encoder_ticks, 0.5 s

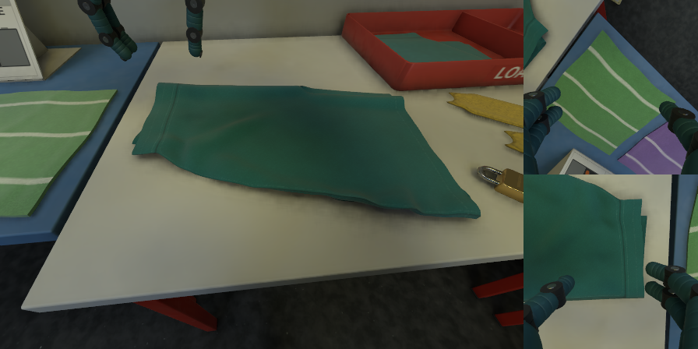R joints 91 20 -70 62 83 -89 -15, 528 25 930, 3 0 -100, 26 96 1, 75, tips 0 -48 145, 12 45 146, -12 45 146. L joints 74 69 -49 99 92 -102 -16, 461 291 1027, -1 -1 -100, -48 88 0, 105, tips 0 62 146, 12 -61 147, -12 -61 147. Torso joints 486. Base. Head -16 50. Camera 182 -21 1038, 62 -18 -77, -27 -96 0
3083,2273,1250,2758,2988,1041,1883,75,0,-48,145,12,45,146,-12,45,146,2889,2836,1491,3176,3100,886,1871,105,0,62,146,12,-61,147,-12,-61,147,486,0,0,2048,1867,2618

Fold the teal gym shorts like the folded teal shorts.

3059,2177,1232,2583,2954,1102,1806,62,0,-42,145,12,40,146,-12,40,146,2889,2836,1491,3176,3100,886,1871,105,0,62,146,12,-60,147,-12,-60,147,486,0,0,2048,1868,2617
